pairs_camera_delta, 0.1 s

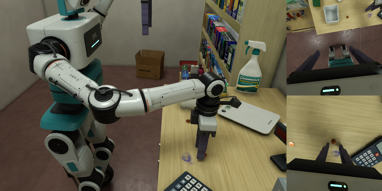R 197 190 742, 1 86 51, -13 51 -85, 43. L 17 -286 900, 2 86 51, -12 51 -85, 128. Camera 573, -2 -86 -51

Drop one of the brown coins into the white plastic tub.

R: position x=+13 y=-3 z=+5 rotation rx=-0.1 ry=+0.0 rz=-0.1 | L: position x=+0 y=+0 z=+0
